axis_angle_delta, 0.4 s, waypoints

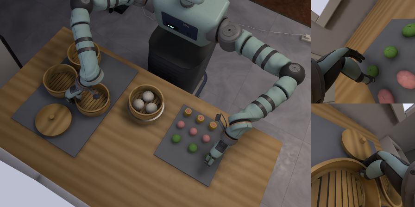R 686 -214 841, 0 0 -100, 71 -71 0, 0, tips 13 33 104, 18 44 104, 3 43 105. L 599 401 857, 0 0 -100, -100 10 0, 58, tips 12 -4 105, 18 -74 106, 3 -75 105. Base. Camera 1006 289 1916, -41 -17 -89, -50 86 7

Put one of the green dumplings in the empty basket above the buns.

right position: -0.2 0.3 3.6; rotation: 0.95 0.24 -0.19 0.1; thumb: 0.6 3.7 -2.5; index: -0.3 -2.3 -1.5; middle: 0.1 -1.4 -0.8
left position: 0.0 0.0 0.0; gripper: 5.8; index: 0.0 0.0 0.0; middle: 0.0 0.0 0.0
base: 0.0 0.0 0.0
